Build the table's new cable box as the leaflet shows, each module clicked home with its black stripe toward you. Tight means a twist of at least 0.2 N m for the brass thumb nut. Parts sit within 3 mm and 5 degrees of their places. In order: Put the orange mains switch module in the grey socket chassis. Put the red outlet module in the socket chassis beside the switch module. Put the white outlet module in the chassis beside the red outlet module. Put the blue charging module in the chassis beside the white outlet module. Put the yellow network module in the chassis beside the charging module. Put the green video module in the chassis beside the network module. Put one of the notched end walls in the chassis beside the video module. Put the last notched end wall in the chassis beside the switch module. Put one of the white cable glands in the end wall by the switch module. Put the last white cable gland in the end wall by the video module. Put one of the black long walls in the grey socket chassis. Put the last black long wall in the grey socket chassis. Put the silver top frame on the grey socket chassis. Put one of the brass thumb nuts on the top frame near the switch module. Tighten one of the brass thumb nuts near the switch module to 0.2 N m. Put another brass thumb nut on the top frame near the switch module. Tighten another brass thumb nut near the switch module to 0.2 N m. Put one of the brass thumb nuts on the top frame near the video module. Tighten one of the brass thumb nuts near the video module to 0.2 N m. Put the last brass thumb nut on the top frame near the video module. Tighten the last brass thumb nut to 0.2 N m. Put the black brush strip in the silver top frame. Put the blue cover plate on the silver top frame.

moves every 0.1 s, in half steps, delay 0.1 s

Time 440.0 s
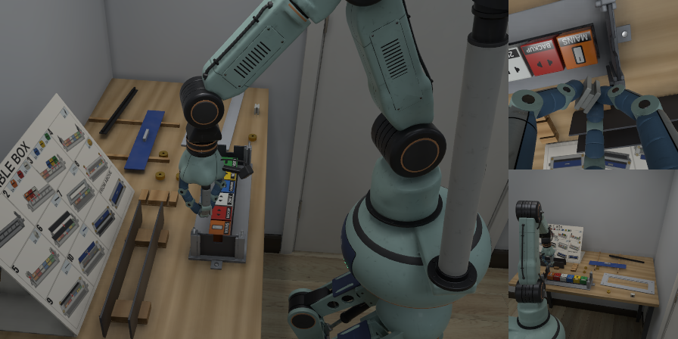C537 R485678453501600501436501423010t500480648i507506647m493506647e548556467

R530506466498428499500
R527512469499436497500
R519518479498456499500
R511522489500476500500
R504514495
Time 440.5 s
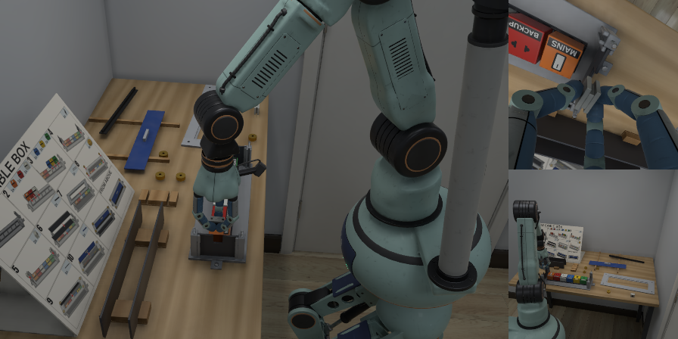C537 R493680445501600501493501400010t500480648i507506647m493506647e550555466

hold
R500500500
hold
R499500502499500497500
R497502501497502490500
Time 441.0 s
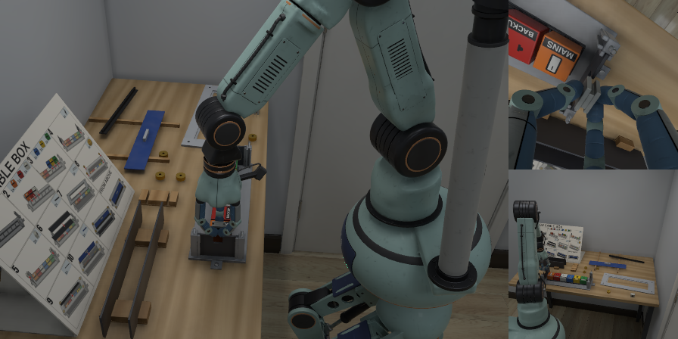C537 R493682444501600501496501400010t500480648i507506647m493506647e549556465

R496506500494504481500
R496508500497502475500
R496510500498500478500
R497510501499500487500
R497510501
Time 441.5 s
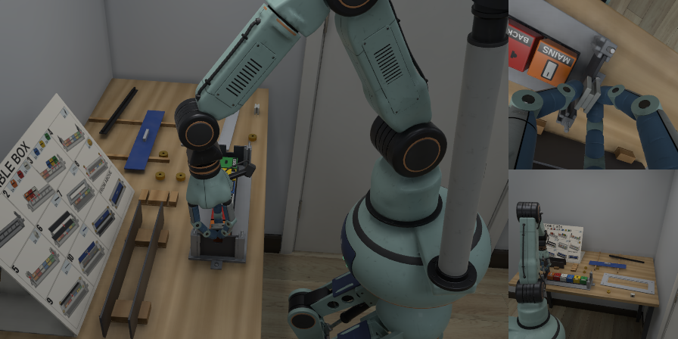C537 R493684444518598498495499400010t500480648i507506647m493506647e542560464

R498506499
R496502499
R500502500500500511500
R504504500500500522500
R506504500501500526500
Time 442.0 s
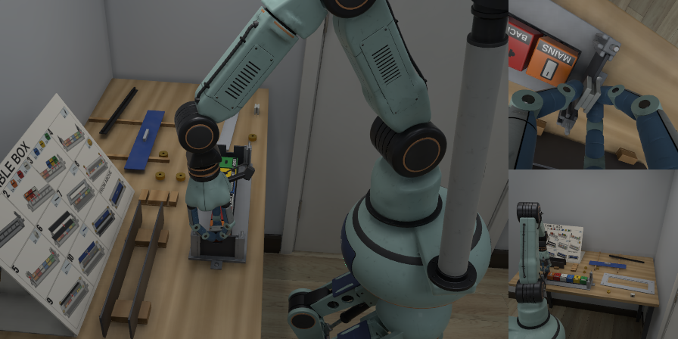C537 R492685444511599498495498400010t500480648i507506647m493506647e543559464

R506506500500500522500
R504504500501500513500
R500502500500500504500
hold
hold
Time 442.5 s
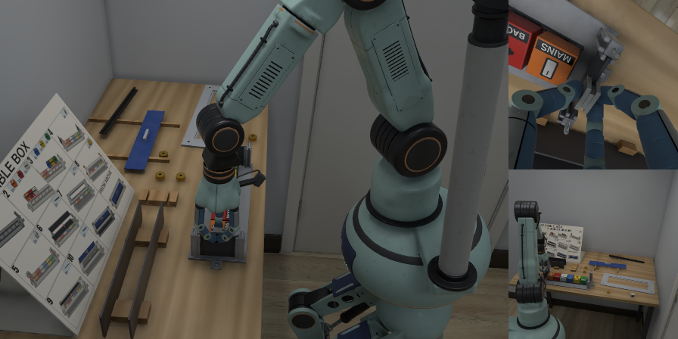C537 R493686444500600498495498400010t500480648i507506647m493506647e546557465

hold
hold
R502508501
R502516501
R500520500
R500516500
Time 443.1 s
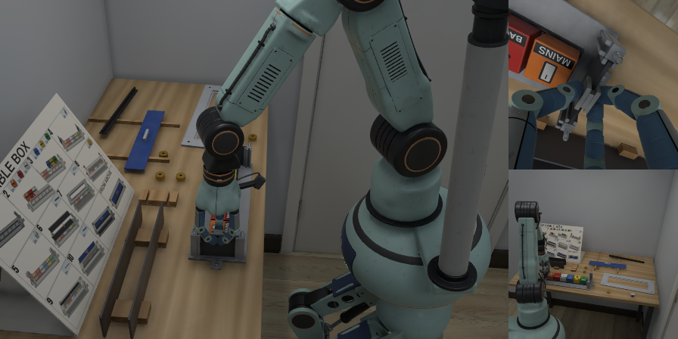C537 R493689444501600498495498400010t500480648i507506647m493506647e544558464

R500508500
hold
hold
R500502500t500496499i502498500m497497500
Ri503496500m494497500
Rt500496499i504496500m494497500
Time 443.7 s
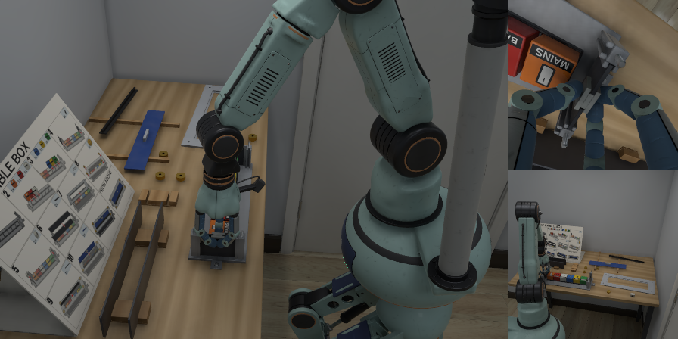C537 R493690444501600498495498400012t500478647i508506647m492506647e544559464

Rt500496499m495496500
Rt500495499i503496499m498496499
Rt500493500m501496499
hold
hold
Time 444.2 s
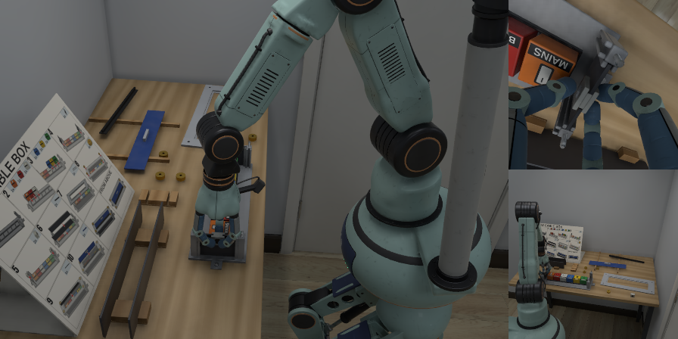C537 R493690444501600498495498400019t500470646i510504646m489505647e544559464

Rt500490502i497501501m503500500
Rt500489502i495501500m505501500
R501500503t500488502i495501500
Rt500490501i496500499m505499498
Rt500491500i498498499m503497498
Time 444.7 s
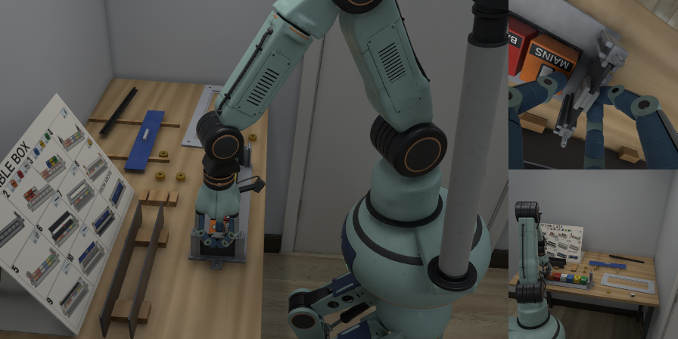C537 R493690444501600498495498400023t500461648i507507647m493507647e544559464

R501496498t500495499i500498499m500498498
R500486496t500501499i501498499m499498499
R499460497t500506500m499499500
R500438504500502500500t500507500i501500500
R505438532500510500500t500505499
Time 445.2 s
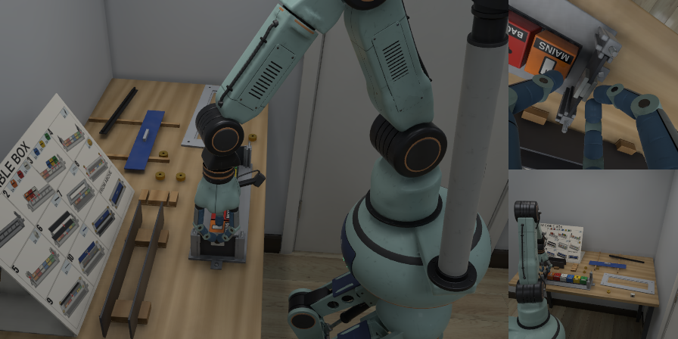C537 R493682444501600498495498400023t500460647i508505646m492505647e549556465

R508450563500518500500t500503499
R511472585501524498500t500502500
R512490599501528498500
R511502607503530499500
R513506614503532499500
